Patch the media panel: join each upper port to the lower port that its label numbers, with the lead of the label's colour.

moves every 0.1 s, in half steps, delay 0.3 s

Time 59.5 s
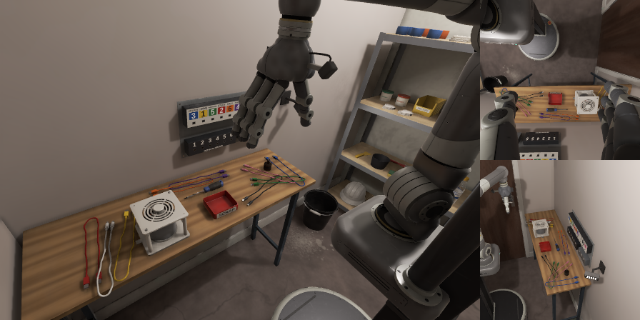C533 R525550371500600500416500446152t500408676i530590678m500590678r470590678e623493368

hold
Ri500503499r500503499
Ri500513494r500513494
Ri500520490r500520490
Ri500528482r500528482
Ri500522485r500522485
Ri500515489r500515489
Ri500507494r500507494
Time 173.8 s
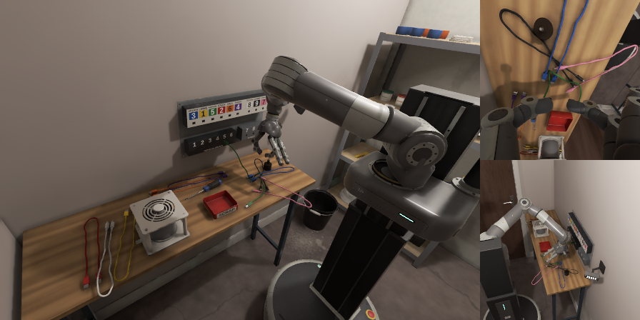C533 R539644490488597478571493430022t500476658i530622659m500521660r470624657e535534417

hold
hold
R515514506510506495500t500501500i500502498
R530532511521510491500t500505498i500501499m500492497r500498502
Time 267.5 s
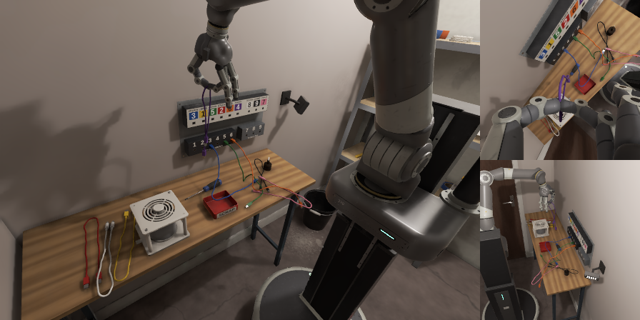C533 R479554450482595527593525473000t500489657i530595676m500507659r470594676e558481359

B449499507
B458500506
B470500503
B484500503
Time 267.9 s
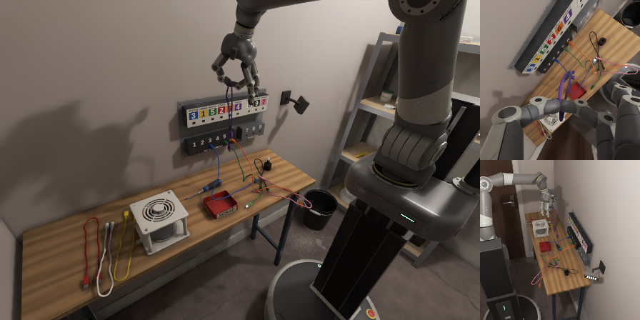C533 R497554460481595526593526475000t500489657i530595676m500507659r470594676e578481372

hold
hold
hold
hold
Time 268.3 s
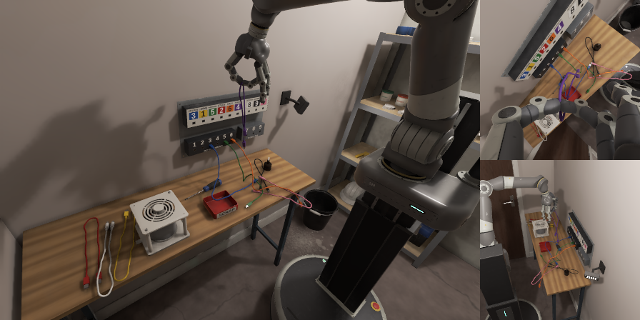C533 R506554466480595525594526477000t500489657i530595676m500507659r470594676e590481380

hold
hold
hold
hold
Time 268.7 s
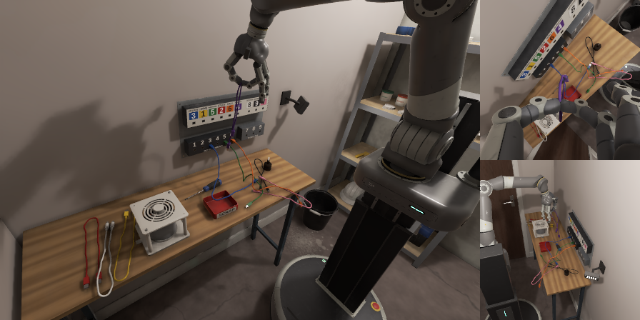C533 R505554465480595526594526477000t500489657i530595676m500507659r470594676e590481379

hold
R520502516494492511500
R539506534488484521500
R562506553484478526500
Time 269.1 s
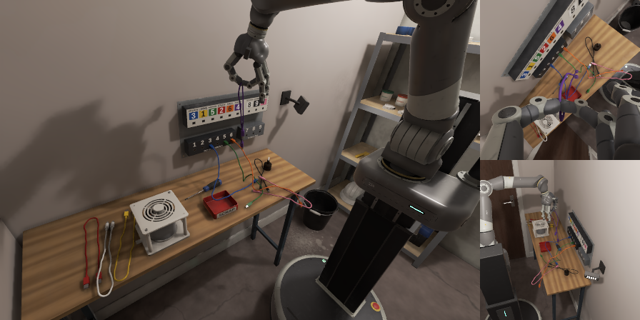C533 R505554465480595526594526477000t500489657i530595676m500507659r470594676e590481379

R570510560482474525500
R570512560486474520500e550480567
R568510557491474512500
R567508555495476507500
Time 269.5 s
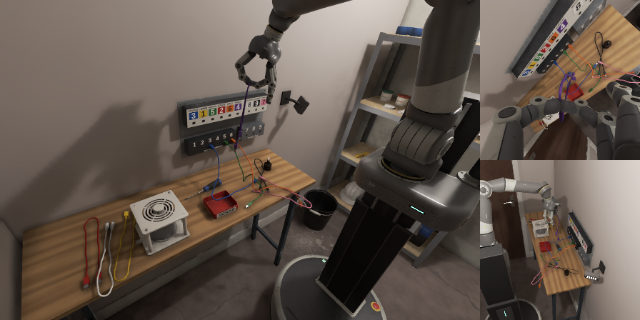C533 R514556473464592513591538486000t500489657i530594676m500507659r470594676e601474389

R568508557496478505500e473508533
R571510560494478504500e444520530
R570512560496478505500e431528536
R570512560499476504500e445526550
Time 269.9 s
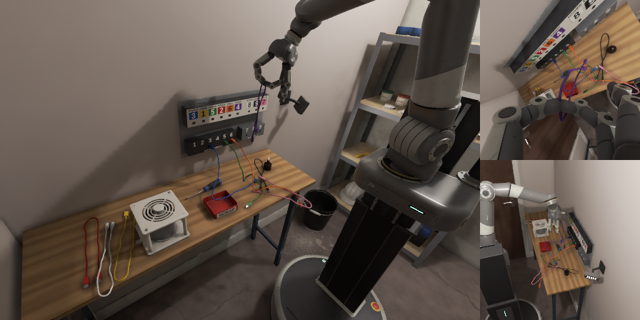C533 R529558486454589499589546500000t500489657i530594676m500507659r470594676e608472401

R571510562500476500500e468522563
R564518562502478501500e477524568
R553528560503480503500
R538536554501484503500
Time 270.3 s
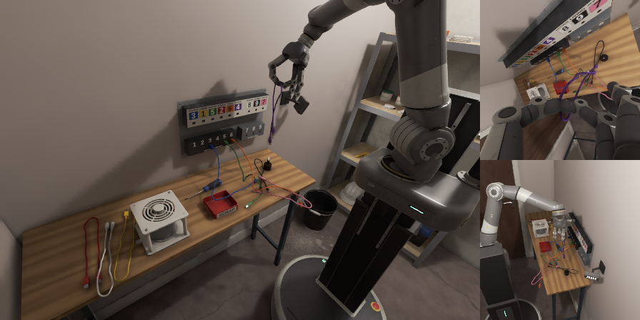C533 R545560499453587489586549515000t500490657i530594676m500507658r470594676e595477410

R524542549501486503500
R517544547500486504500
R512540543499488504500
R511538538499490504500
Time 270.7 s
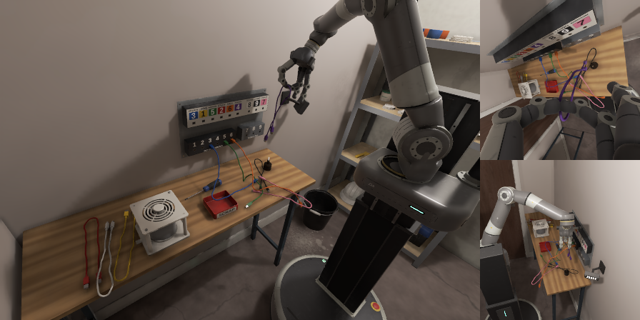C533 R556567512453587483582550528000t500490657i530594676m500507658r470594676e591483425

R510538536499490504500
R508536535499490504500
R508536535499490504500
R507536534499492504500
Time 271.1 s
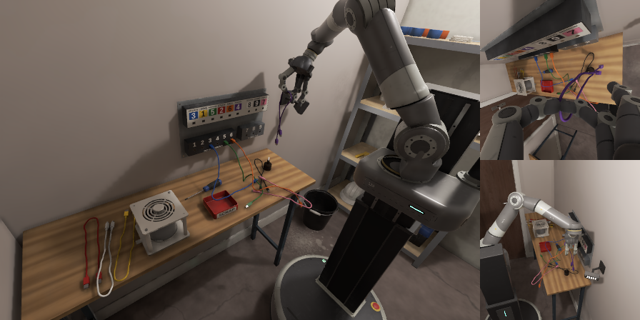C533 R558576521452585477577553535000t500490657i530594676m500507658r470594676e587491439

R507536534500492504500
R508536535499490504500
R508536535499490504500
R508536535499490504500
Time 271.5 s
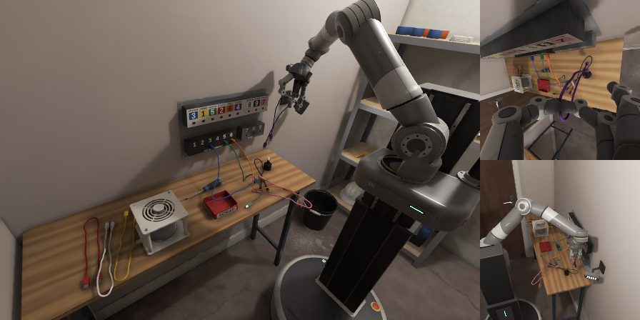C533 R560584529452583473573555540000t500490657i530594676m500507658r470594676e587499451

R509536533499490504500e504548546
R507534532499492504500e505550544
R506532530499492504500
R506520519
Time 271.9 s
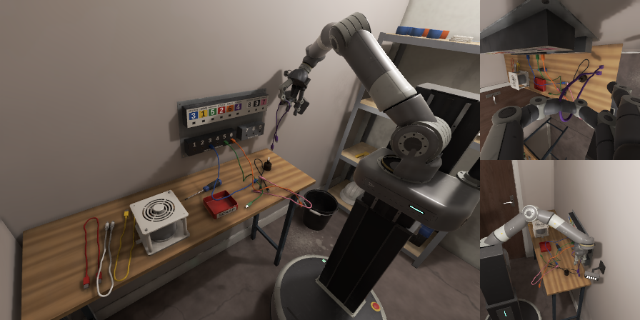C533 R562592536452581467568558546000t500490657i530594676m500507658r470594676e589508463

hold
hold
hold
hold
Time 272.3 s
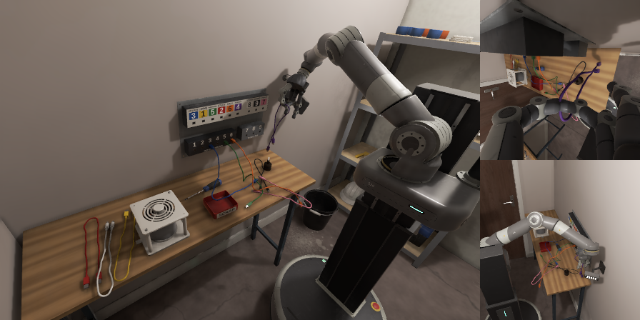C533 R563598542452580464564560548000t500490657i530595676m500507658r470594676e591517471

hold
hold
hold
R500500500
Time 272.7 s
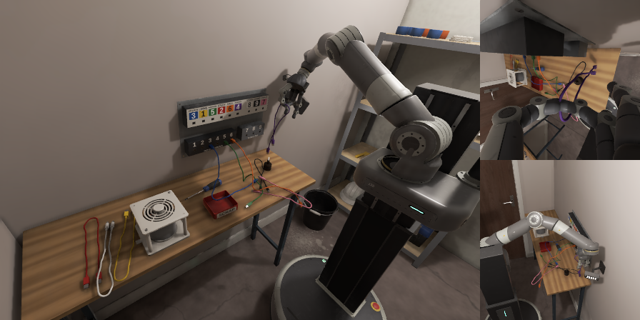C533 R563598542452580464564560548000t500490657i530595676m500507658r470594676e591517471

hold
hold
hold
hold
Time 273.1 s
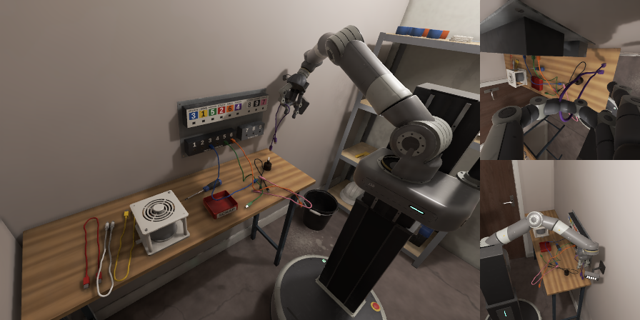C533 R563598542452580464564560548000t500490657i530594676m500507658r470594676e591517471

hold
hold
hold
hold
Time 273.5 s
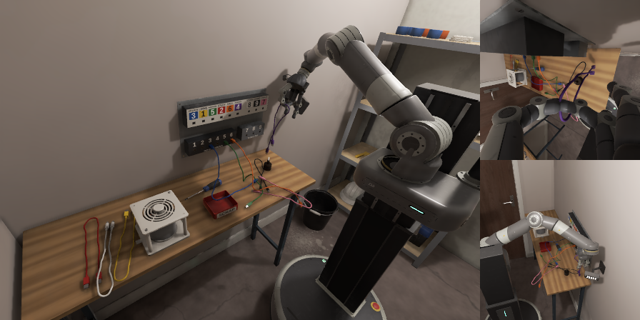C533 R563598542452580464564560548000t500490657i530594676m500507658r470594676e591517471

hold
hold
hold
hold
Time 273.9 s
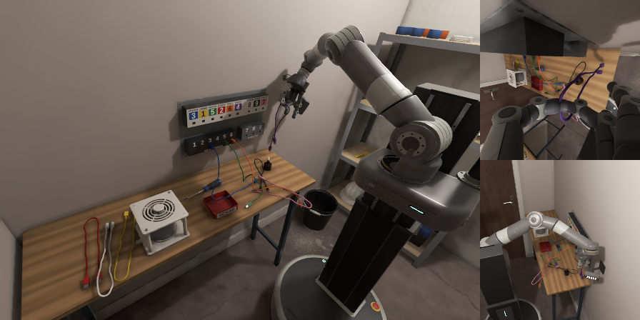C533 R563598542452580464564560548000t500490657i530594676m500507658r470594676e591517471

hold
hold
hold
hold
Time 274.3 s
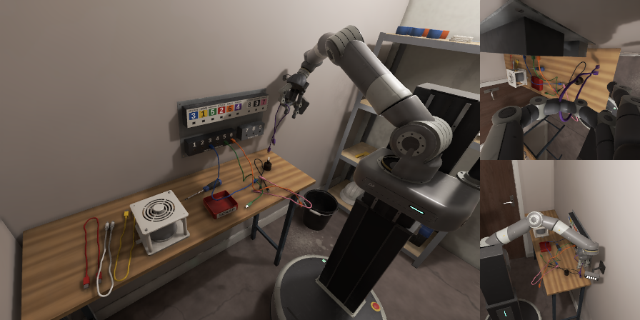C533 R563598542452580464564560548000t500490657i530594676m500507658r470594676e591517471

hold
hold
hold
hold
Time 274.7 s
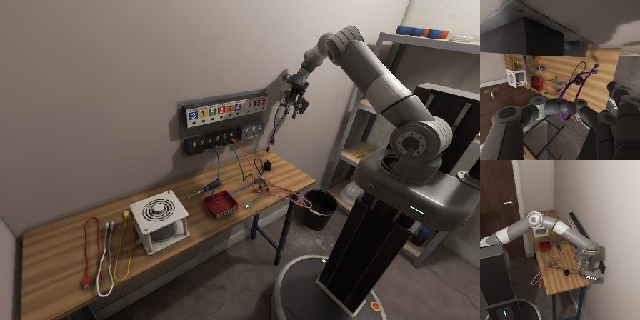C533 R563598542452580464564560548000t500490657i530594676m500507658r470594676e591517471

hold
hold
hold
hold
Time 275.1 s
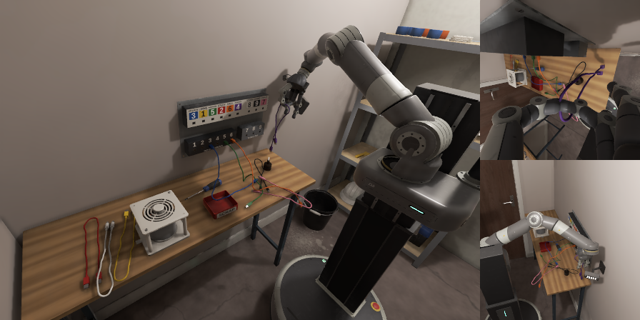C533 R563598541452580464564560548000t500490657i530594676m500507658r470594676e591517471

hold
hold
hold
hold
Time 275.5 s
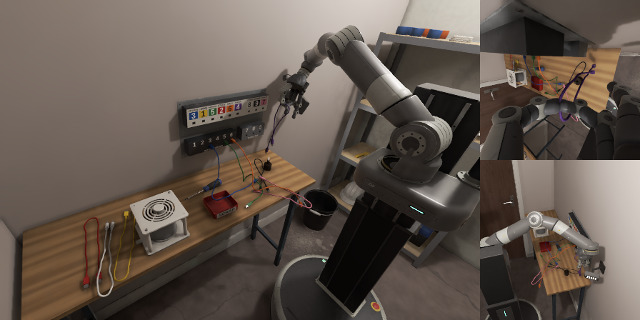C533 R563598541452580464564560548000t500490657i530594676m500507658r470594676e591517471

hold
hold
hold
hold
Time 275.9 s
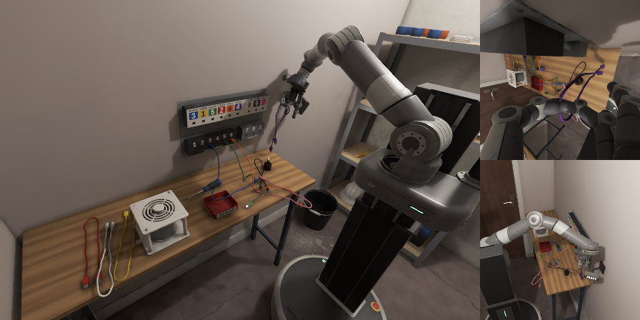C533 R563598542452580464564560548000t500490657i530594676m500507658r470594676e591517471

hold
hold
hold
hold
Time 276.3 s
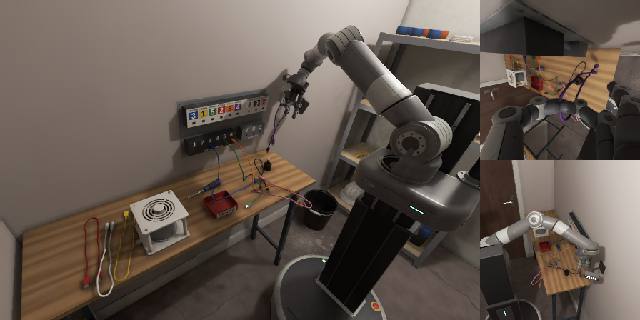C533 R563598541452580464564560548000t500490657i530594676m500507658r470594676e591517471

hold
hold
hold
hold
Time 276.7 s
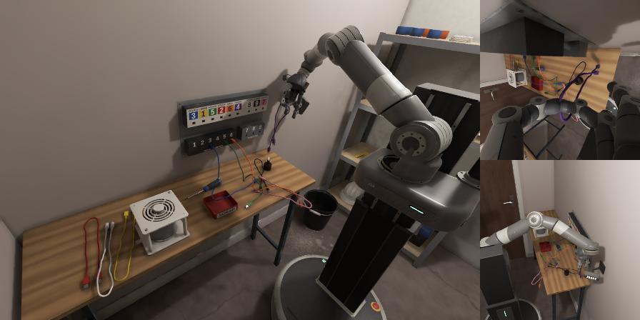C533 R563598541452580464564560548000t500490657i530594676m500507658r470594676e591517471

hold
hold
hold
hold
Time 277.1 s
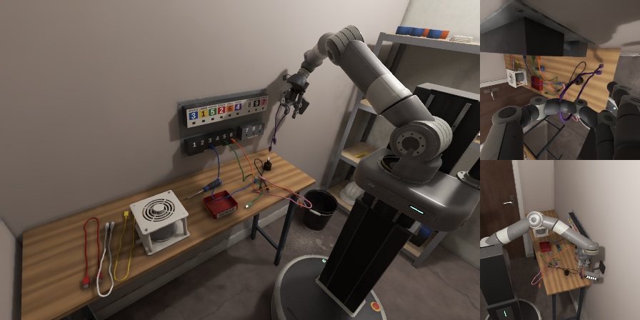C533 R563598542452580464564560548000t500490657i530594676m500507658r470594676e591517471

hold
hold
hold
hold
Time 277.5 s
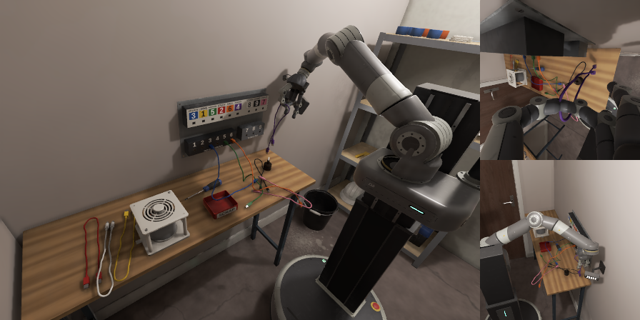C533 R563598541452580464564560548000t500490657i530594676m500507658r470594676e591517471

hold
hold
hold
hold
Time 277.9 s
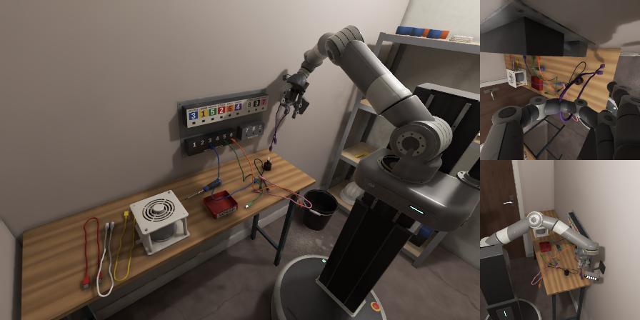C533 R563598542452580464564560548000t500490657i530594676m500507658r470594676e591517471

hold
R511502481501500498500
R522504459
R525502450503500497500
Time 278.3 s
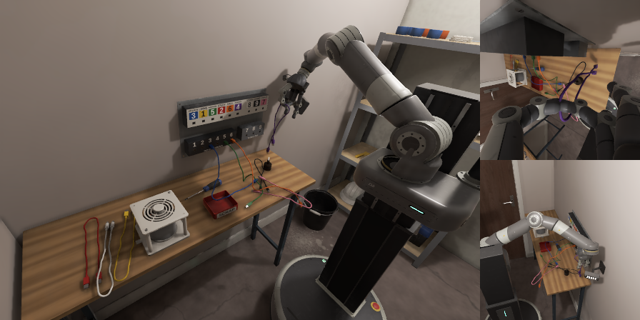C533 R563598541452580464564560548000t500490657i530594676m500507658r470594676e591517471

R529504449504498495500
R529508451502498494500
R527512457501500496500
R521526467
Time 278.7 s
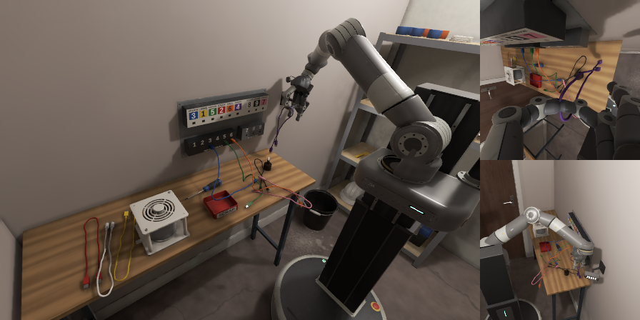C533 R568599533454582466566558549000t500490657i530594676m500507658r470594676e588512465

R516540480
R517548494
R520548499
R523546500501500498500
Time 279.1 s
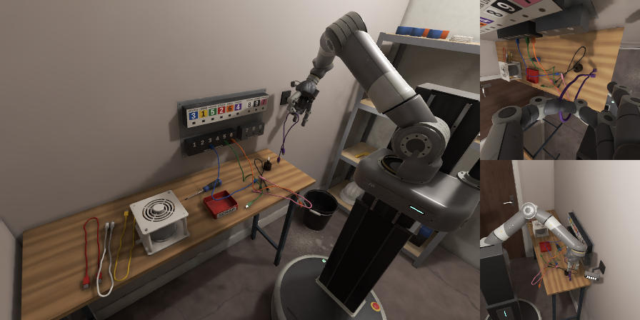C533 R573603524455583467566556550000t500490657i530594676m500507658r470594676e584508458

R526546503
R528546504
R529546502
R531544490499500502500
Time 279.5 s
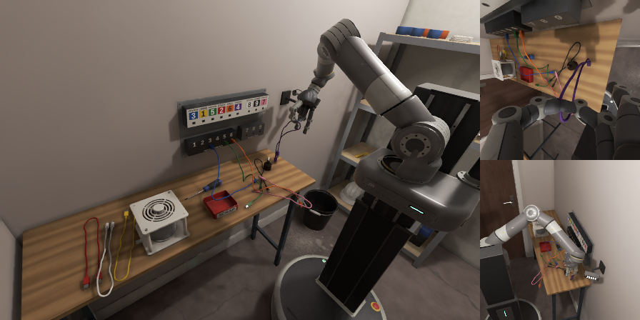C533 R578614524456583467567555550000t500490657i530594676m500507658r470594676e582513461

R534544476
R535538462499500504500
R533534450497500503500
R533536446497500503500e490514503
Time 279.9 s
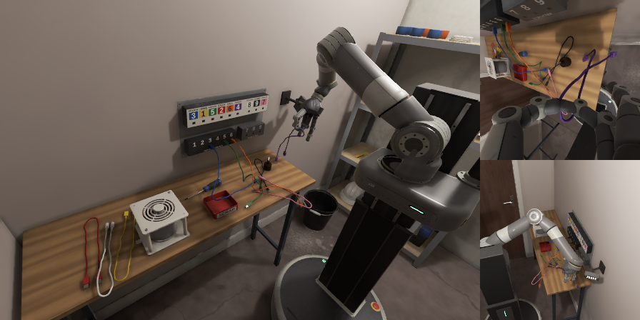C533 R584624523455583466566556550000t500490657i530594676m500507658r470594676e583519466

R529540449496500505500
R524544451496500505500
R522548451496500505500
R521550454496500505500
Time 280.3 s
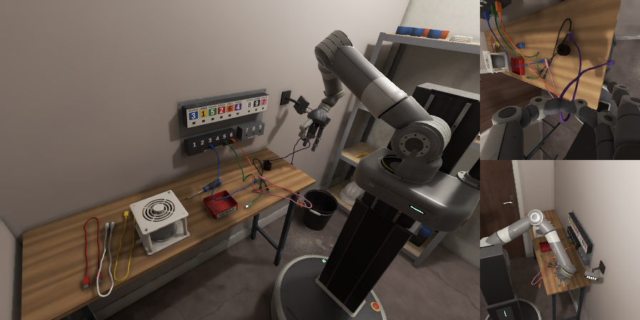C533 R592633512452581465564559548000t500490657i530594676m500507658r470594676e582521467

R518550458497500503500
R515552461497500503500
R511552464497498503500
R512552468497500503500
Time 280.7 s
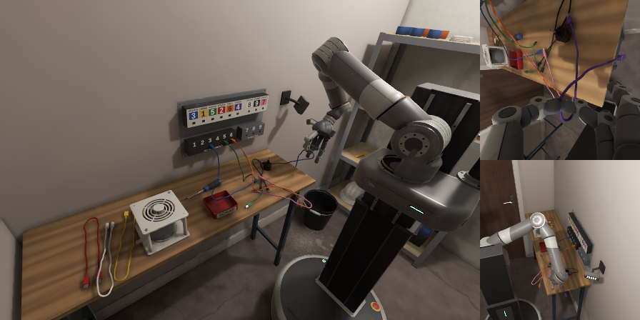C533 R596644502449577462562563546000t500490657i530595676m500507658r470594676e581526470

R508552473497500503500
R506552479497500503500
R502550484
R500548487499500502500
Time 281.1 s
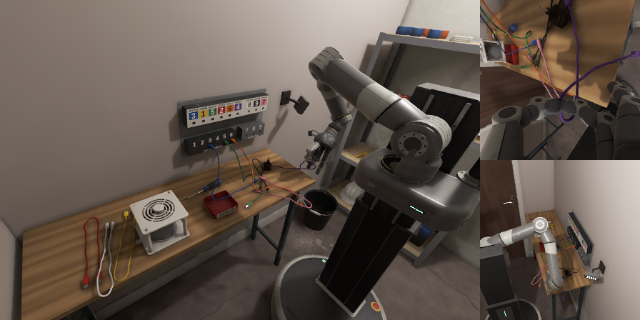C533 R599655494447575460560566545000t500490657i530595676m500507658r470594676e581534474

R496548488
R490562486494500504500
R485570482488502510500
R497502503500500500500
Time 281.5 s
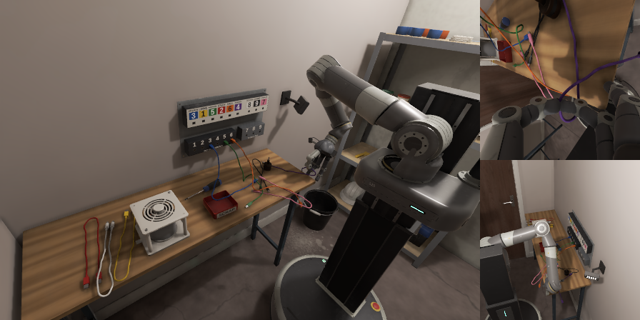C533 R600663492448576462560565547000t500490657i530587679m500507658r470587679e581541476

R495498502
hold
Rt500520486m500468476
Rt500520485m500465473
